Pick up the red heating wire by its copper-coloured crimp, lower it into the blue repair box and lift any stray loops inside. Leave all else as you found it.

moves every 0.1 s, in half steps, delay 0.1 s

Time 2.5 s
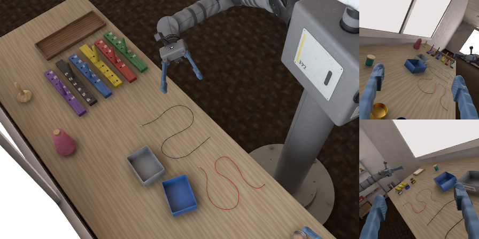C559 R485790457518507402408537485124e543788568 L563793314412507548544470585124e685782336

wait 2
R499498496498502500500
R497496487496504501500
R493494478492506500500e498510491
R489492467490508500500e495512488
R483490459486512499500e493516484
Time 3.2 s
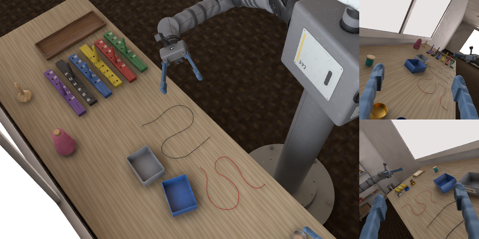C559 R485790455516504401408536486124e542789567 L563793314412507548544470585124e685782336

R481486448484514498500e495522478
R477482441480518497500e496528472
R475480432479520495500e495532468
R472478426477524493500e494536464
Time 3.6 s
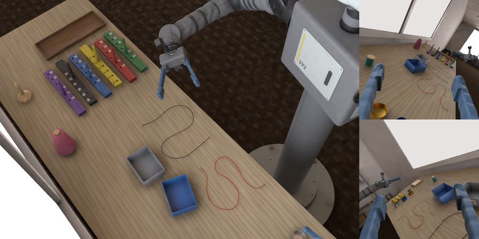C559 R482787446509495401407536490124e541793562 L563793314412507548544470585124e685782336

R470476419478526491500e492538457
R469476415476528488500e491540453
R468476408477530484500e488540448
R469482404480532481500e487540441
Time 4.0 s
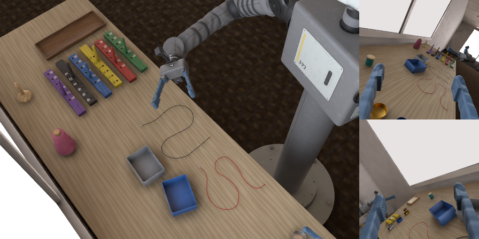C559 R477783433494482402408540498124e539799555 L563793314412507548544470585124e685782335

R474486399483532475500e484540437
R480492395486530472500e482540430
R489500391491528469500e479536425
R500510387496524466500
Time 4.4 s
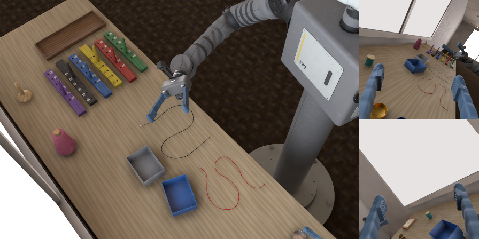C559 R473781416475474407415552508124e536806544 L563793314412507548544470585124e685782335

R515520382502522464500
R530530380509518463500e473526415
R549538378516514465500e470520411
R570546379522508466500
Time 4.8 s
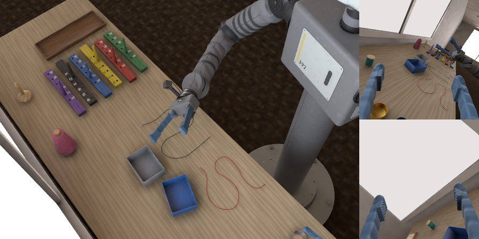C559 R475784397460481410429568518124e532811530 L563793314412507548544470585124e685782336

R589552383530504470500
R606556389535498473500
R620560401542494479500
R631560414545490484500e466494410
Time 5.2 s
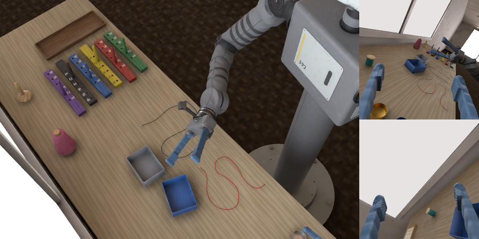C559 R489792378456502410441575531124e528812515 L563793314412507548544470585124e685782336

R640562430549486491500e467490412
R642560447550484497500e467486414
R640556463551482504500e468482417
R633552478551480510500e472480419
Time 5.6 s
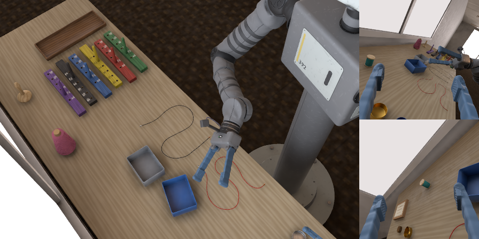C559 R512802367463528412442567546124e523811501 L563793314412507548544470585124e685782335

R623548492550478514500e475478424
R610544503547478517500e478478429
R598538513544478521500e480478436
R586532518540478524500e483478441
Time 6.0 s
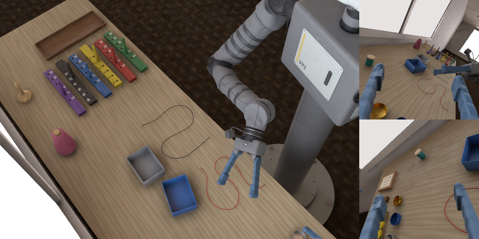C559 R532810365469548418431548554124e520808489 L563793314412507548544470585124e685782335

R573528521535480525500e486478445
R560522522531482524500e489480452
R548516522526484522500e492482457
R539514519522486520500e494484466
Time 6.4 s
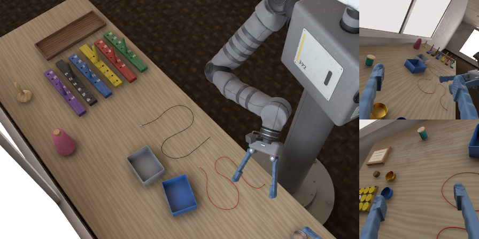C559 R544814369470559425420527553124e518805481 L563793314412507548544470585124e685782336

R529510517519488517500e494486472
R522508513515490514500e497490477
R512504509e497492485
R507502504505496505500
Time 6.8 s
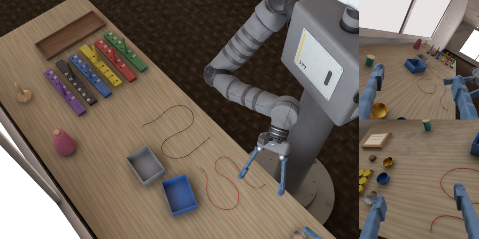C559 R549816372469564429414514550124e517803477 L563793314412507548544470585124e685782336

hold
R502500500
hold
hold
hold
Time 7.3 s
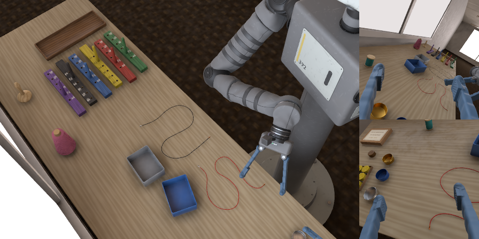C559 R549816372469564430414512549124e517803477 L563793314412507548544470585124e685782336

R500510500500496500460
R501520502500492500460
R501536504500484500460
R503548505500476500500
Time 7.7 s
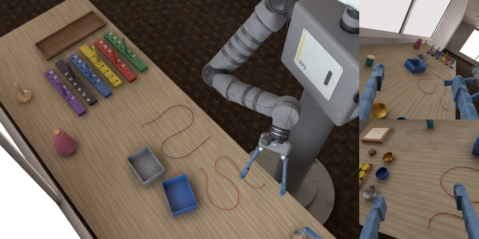C559 R550819372471564429412512546124e515801478 L563793314412507548544470585124e685782336

R503558507500472498500
R504558507500472498460
R504548507500476498460
R503538505500482500472
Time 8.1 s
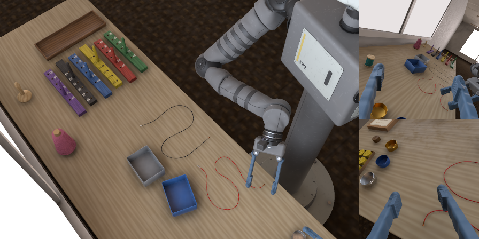C559 R550828373482564425406512532044e508797485 L563793314412507548544470585124e685782336

R501536502
R502536500
R502532500
R500524500
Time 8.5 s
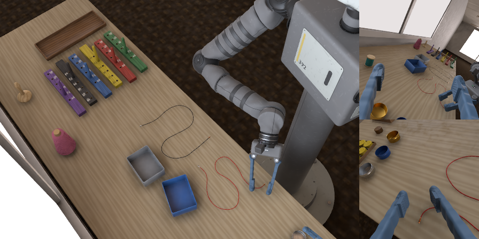C559 R551833373486564425405512528040e508796488 L563793314412507548544470585124e685782336

R501514504
R504506509
R511502525
R517502543
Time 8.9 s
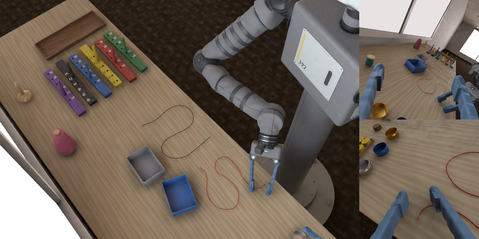C559 R551835375485564424405512528040e508797489 L563793314412507548544470585124e685782336

R520502554
R521502558
R523502561
R523502561
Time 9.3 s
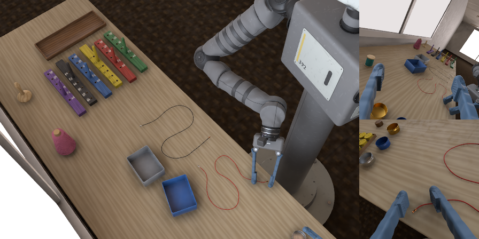C559 R554835383486564424405512528040e509799496 L563793314412507548544470585124e685782336

R523502561
R523502561
R523502561
R521504558
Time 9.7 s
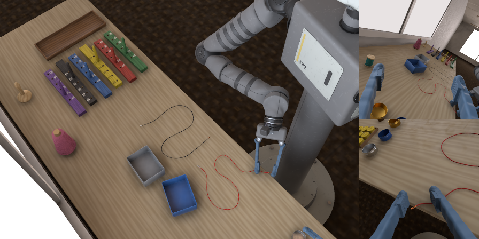C559 R558835393486564425405512528040e510800503 L563793314412507548544470585124e685782336

R522512556
R520522554
R520532554
R522532548
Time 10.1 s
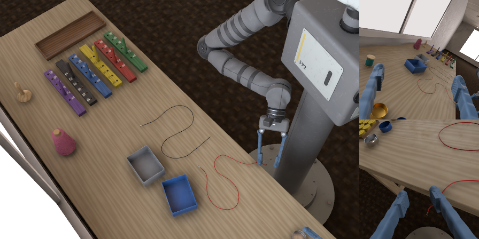C559 R561838402486564425405512528040e513802511 L563793314412507548544470585124e685782336

R535532535
R550530522
R553526512
R548520507
